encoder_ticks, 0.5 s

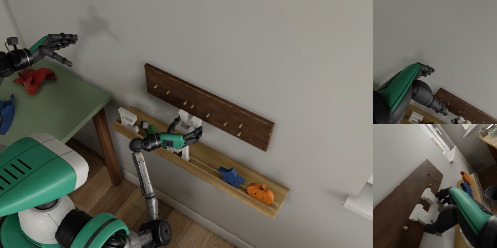R joints 49 9 -40 104 -50 -93 143, 649 -141 216, 99 -1 -11, -1 -100 -1, 79, tips 15 2 125, 21 96 126, 4 97 126, -13 92 122, -28 94 108. L joints 91 63 -17 117 73 -81 98, 494 235 524, 56 -76 -34, -83 -55 -13, 96, tips 15 12 123, 21 -106 124, 4 -106 125, -13 -107 122, -28 -104 102. Torso joints 171. Base. Camera -155 -667 1428, 52 35 -78, 55 -83 0
2607,2153,1594,3232,1477,995,3676,79,15,2,125,21,96,126,4,97,126,-13,92,122,-28,94,108,3081,2766,1860,3376,2874,1132,3167,96,15,12,123,21,-106,124,4,-106,125,-13,-107,122,-28,-104,102,171,0,0,2048

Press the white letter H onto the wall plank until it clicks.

2759,1996,1460,3041,1471,892,3731,65,15,16,126,21,87,127,4,93,126,-13,92,121,-28,94,107,3080,2767,1861,3376,2874,1133,3167,96,15,12,123,21,-106,124,4,-106,125,-13,-107,122,-28,-104,102,172,0,0,2048
